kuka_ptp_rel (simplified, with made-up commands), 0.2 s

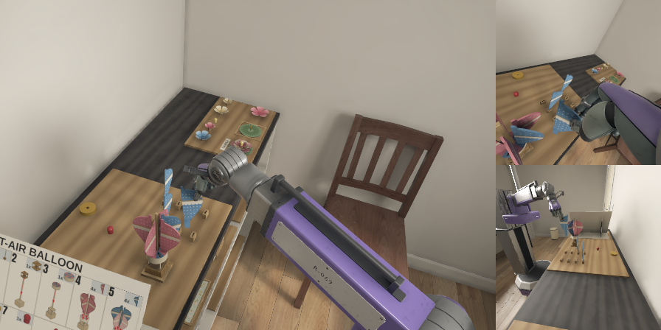R joints 26 97 36 -13 -63 46, 612 -286 267, 20 15 -97, 43 -90 -5, 0, tips 15 40 122, 24 54 121, 7 54 122, -8 29 64, -17 31 57. Torso joints 700. Base. Camera 320 446 1026, 17 -76 -63, -94 -32 13

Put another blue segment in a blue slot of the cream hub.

PTP_REL {A1 -4.78, A2 2.01, A3 -11.1, A4 -8.80, A5 -7.84, A6 14.40}
